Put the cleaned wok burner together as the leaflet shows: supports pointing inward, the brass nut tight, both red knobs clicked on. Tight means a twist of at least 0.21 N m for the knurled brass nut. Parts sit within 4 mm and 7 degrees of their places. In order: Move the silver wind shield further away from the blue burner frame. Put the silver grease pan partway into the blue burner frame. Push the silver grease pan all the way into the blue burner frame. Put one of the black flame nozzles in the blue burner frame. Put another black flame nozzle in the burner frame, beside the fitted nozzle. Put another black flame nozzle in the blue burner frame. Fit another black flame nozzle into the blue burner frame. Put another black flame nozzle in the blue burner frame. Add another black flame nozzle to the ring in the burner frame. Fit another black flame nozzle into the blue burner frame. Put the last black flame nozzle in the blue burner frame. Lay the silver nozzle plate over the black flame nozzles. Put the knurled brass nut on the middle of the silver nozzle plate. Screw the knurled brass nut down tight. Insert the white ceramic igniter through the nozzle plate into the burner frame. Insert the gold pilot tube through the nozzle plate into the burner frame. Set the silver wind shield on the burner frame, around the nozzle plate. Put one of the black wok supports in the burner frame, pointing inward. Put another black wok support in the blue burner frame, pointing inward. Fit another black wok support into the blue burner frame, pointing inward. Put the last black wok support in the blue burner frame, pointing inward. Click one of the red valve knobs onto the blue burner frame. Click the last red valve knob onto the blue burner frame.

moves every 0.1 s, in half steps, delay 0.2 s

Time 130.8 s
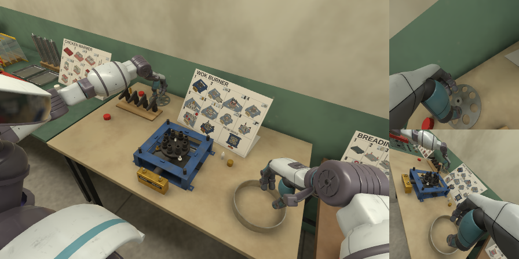C542 R568627329500600500487500599036t521530653i533587655m509586654e565574191 L460675524501600500456500410042t521474653i534411654m509411654e364631424

hold
hold
L503510499t500498500m500502500
L503520499497498501500t500495500i500504500m500505500e504500500
L503528499
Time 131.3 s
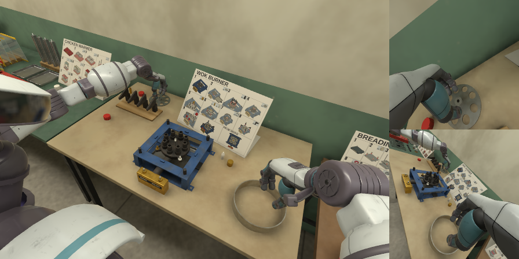C542 R568627329500600500487500599036t521530653i533587655m509586654e565574191 L460675524501600500456501410042t521474653i534411654m509411654e364631424

L502526501t500496500m500505500
L501520498t500497500i500504500m500505500
Lt500497500m500505500
L500500500t500497500i500504500m500505500
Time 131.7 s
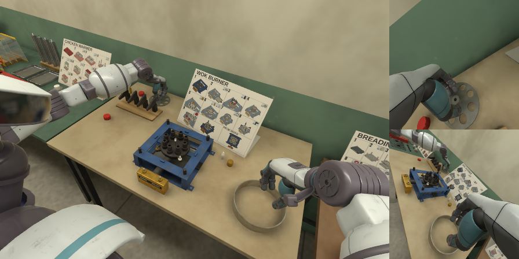C542 R568627329500600500487500599036t521530653i533587655m509586654e565574191 L461680523500600499457499410033t521469653i534415654m509416654e365632424

Lt500497500i500504500m500505500
Lt500497500i500504500m500505500
Lt500497500i500504500m500505500
Lt500496500i500504500m500500499
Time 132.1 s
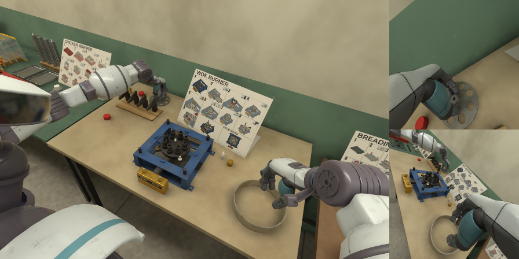C542 R568627329500600500487500599036t521530653i533587655m509586654e565574191 L461681523500600499457499410024t521465653i534420654m509422654e365633423

Lt500501500i500504500m500499499
Li500504500
Lt500496500i499500500m500502500
Lt501489498i499503499m500505499
